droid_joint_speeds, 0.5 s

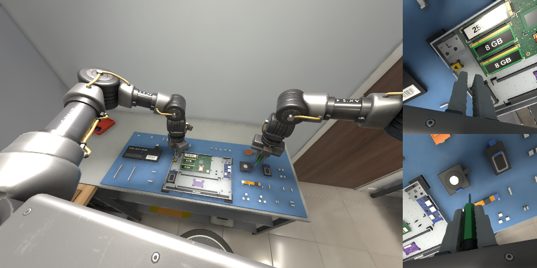R joints 98 21 -110 103 -72 4 0, 507 -157 167, 0 0 -100, -15 -99 0, 16. L joints 92 27 -115 102 -71 0 -54, 480 231 98, -8 6 -99, -62 -79 0, 9. Torso joints 797. Base. Head 14 48. Camera 127 21 691, 65 16 -74, 24 -97 0

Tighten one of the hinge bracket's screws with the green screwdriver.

[0.00, 0.00, 0.00, 0.00, 0.00, 0.00, 0.00, 1.00, 0.00, 0.00, 0.00, -0.01, 0.01, 0.00, -0.01, 0.91, 0.000, 0.000, 0.000, 0.089, 0.00, 0.00]
